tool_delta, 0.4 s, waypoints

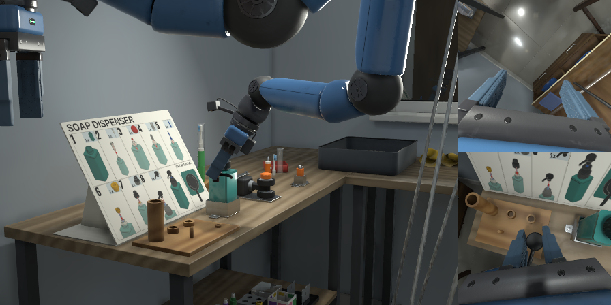R -37 247 1283, -53 85 5, 11 0 99, 28. L -260 53 669, 0 100 0, 2 0 -100, 94. Base. Camera 386, 0 15 99, 100 0 0

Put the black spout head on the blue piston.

R500593435500500500491 L500500500 B500500500
